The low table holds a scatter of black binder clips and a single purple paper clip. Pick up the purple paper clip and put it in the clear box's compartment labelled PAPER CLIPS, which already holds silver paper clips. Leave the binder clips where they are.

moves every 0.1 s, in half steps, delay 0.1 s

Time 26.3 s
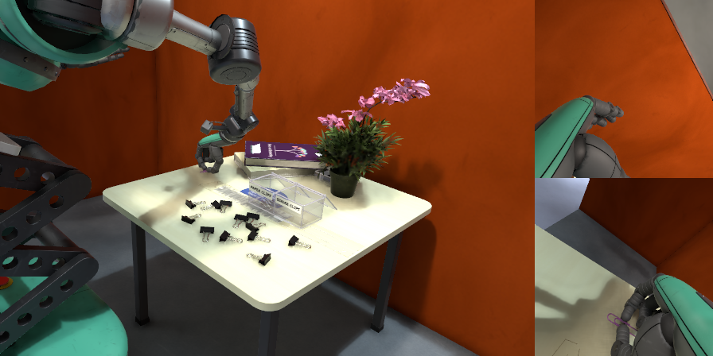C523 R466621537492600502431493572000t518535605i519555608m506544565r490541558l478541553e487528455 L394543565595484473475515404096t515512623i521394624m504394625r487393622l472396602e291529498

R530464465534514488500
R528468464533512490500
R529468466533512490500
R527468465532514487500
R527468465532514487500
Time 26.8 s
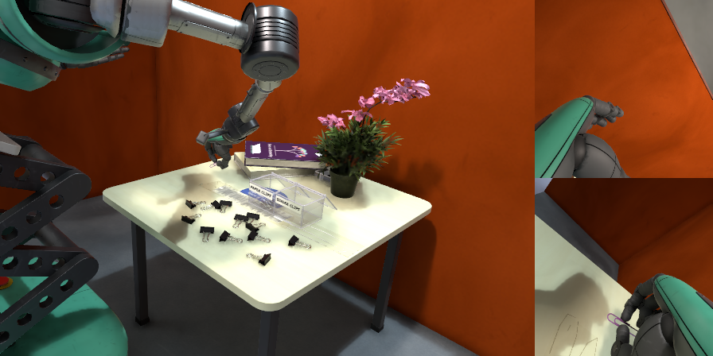C523 R474611530504595532439477576000t518535605i519555608m506544565r490542558l478541552e504521434 L394543565595484473475515404096t515512623i521394624m504394625r487393622l472396602e291528498

R527468465534514488500
R530472465533514490500
R530472465531514489500
R530472465532514487500
R534476462524514492500
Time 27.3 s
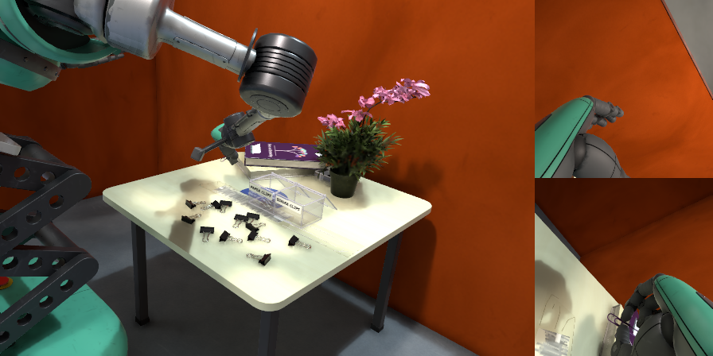C523 R482602522519581556446461575000t518535605i519555608m506544565r490542558l478541552e507529409 L394543565595484473475515404096t515512623i521394624m504394625r487393622l472396602e291528498

R539486458511516498500
R539490461496516507500
R539498458483514515500
R542500458477514521500
R542502453474516521500
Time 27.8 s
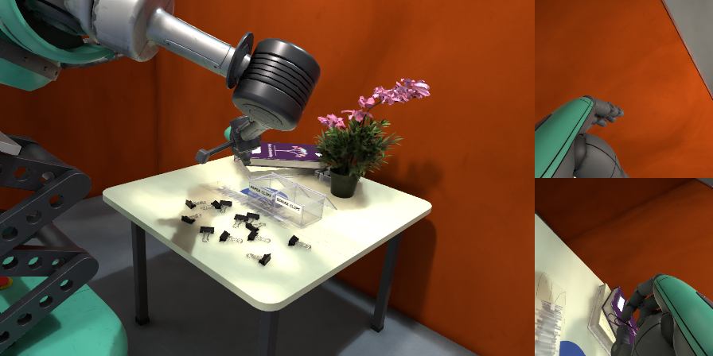C523 R492599511524581553458460581000t518535605i519555607m506544565r490542558l478541552e507530395 L394543565595484473475515404096t515512623i521394624m504394625r487393622l472396602e291528498

R544502454473516520500
R545502453471516522500
R545502456471516522500
R542502458473516520500
R534502465477512516500
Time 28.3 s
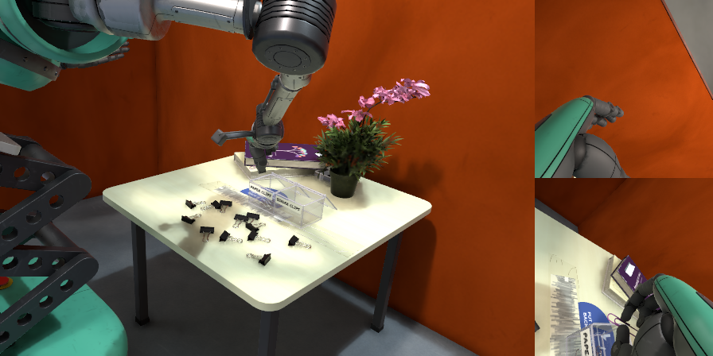C523 R503600499512595529477474594000t518535605i519555607m506544565r490542558l478541552e511511395 L394543565595484473475515404096t515512623i521394624m504394625r487393622l472396602e291529498

R524502477486508510500
R513502487491504506500
R505500496
hold
hold
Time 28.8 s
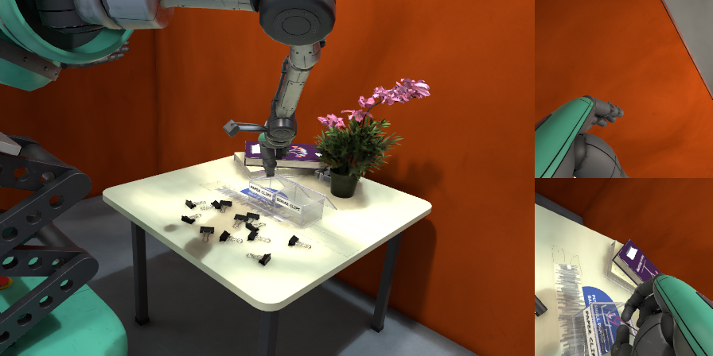C523 R507601494507598520484482597000t518535605i519555607m506544565r490542558l478541552e511502399 L394543565595484473475515404096t515512623i521394624m504394625r487393622l472396602e291529498

hold
R504506505497502501500
R508514513492502505500
R514524523489502510500
R519532529485504512500
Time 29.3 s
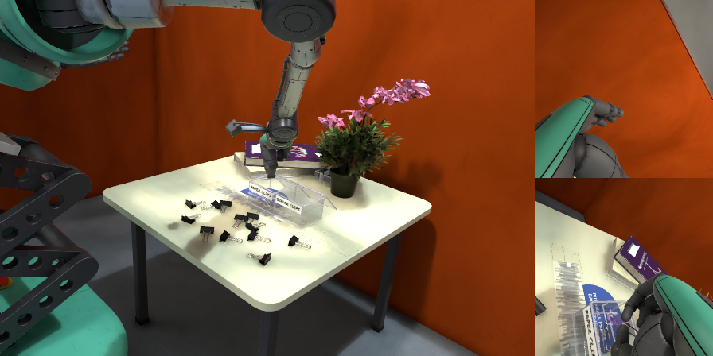C523 R508603495505599516485485598000t518535605i519555607m506544565r490542558l478541552e512501402 L394543565595484473475515404096t515512623i521394624m504394625r487393622l472396602e291528498

R514536523487504508500
R509532515492502505500
R504528505
R502524501
R500518500500500500500
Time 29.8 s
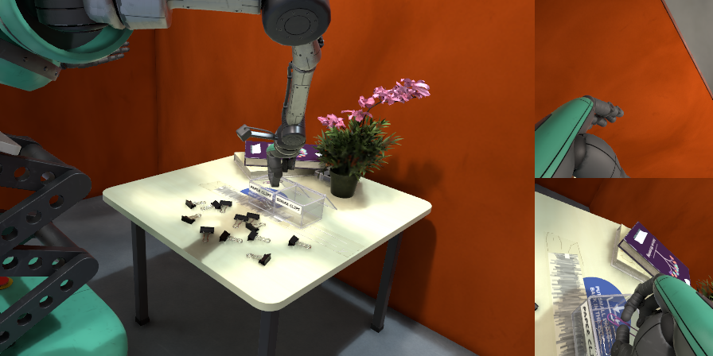C523 R511612499499600508488492599000t518535605i519555607m506544565r490542558l478541552e511504415 L394543565595484473475515404096t515512623i521394624m504394625r487393622l472396602e291528498

R500510500i500497499
Rt500501500i500499500
R500500500t500499500i500501500
Rt500498500i500502500
Rt500497500
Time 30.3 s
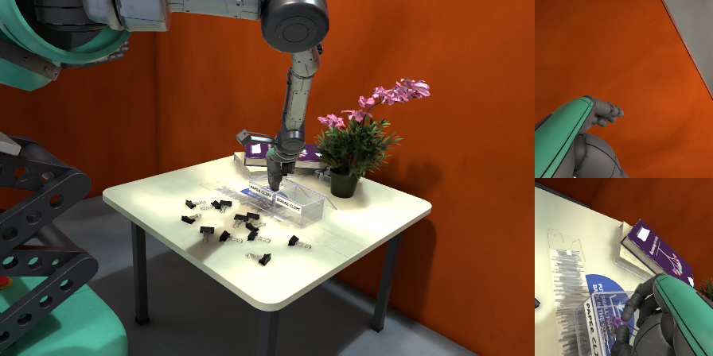C523 R511614500499600508488492599001t518535605i519556608m506544565r490542558l478541552e511506415 L394543565595484473475515404096t515512623i521394624m504394625r487393622l472396602e291528498

Rt500496501i499506500m500499503r500500502l500500502
Rt500498501m500499505r500498503l501498503
Rm500500506r500497504l501497503
Rm500500506r500498504l500498503
Rm500499503r500499503l500499503
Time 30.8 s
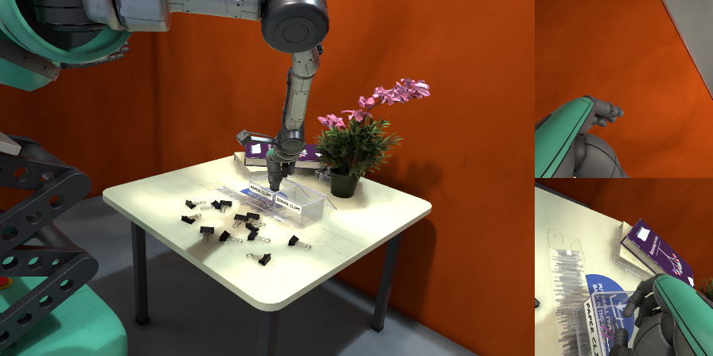C523 R511614500499600508488492599007t518531606i518562608m506544570r490540561l479539555e511506415 L394543565595484473475515404096t515512623i521394624m504394625r487393622l472396602e291528498

Rm500500502
Rm500500501r500500502
Rl500500501
R500498500m500500501r500500502
R500492500r500501501l500501501
R498484499t500499500i500501500r500501501
R498470496503500499500l500501501
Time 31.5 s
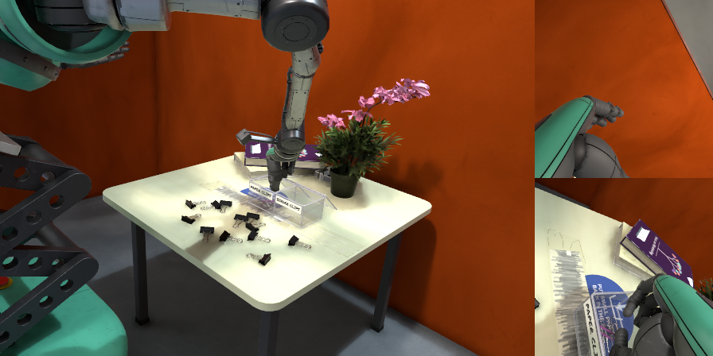C523 R511613499499600508488492599007t518531606i518562608m506543574r491540565l478539559e511506415 L394543565595484473475515404096t515512623i521394624m504394625r487393622l472396602e291528498

R495460492505500496500t500498500i500503500
R489454483511500490500t499496500i499504500
R480452473516500486500t500498500i500502500
R473454464522500481500t499493501i499506500
R468456460525502476500t500498500i500502500
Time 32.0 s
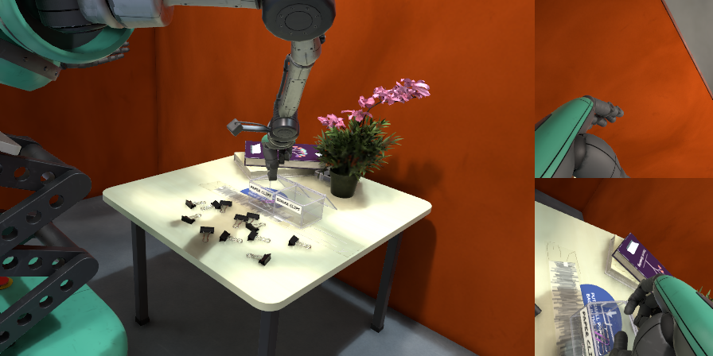C523 R508602496507598517487484598012t517527606i518566608m506543574r491540566l478539560e512501405 L394543565595484473475515404096t515512623i521394624m504394625r487393622l472396602e291528498

R466458457528502475500t499493500i499507499
R467458455528500475500t500498500i500502500
R468458453528500475500t499493500i499507500
R468460453528502475500t500498500i500502500
R471462457525502476500t499493502i499507502
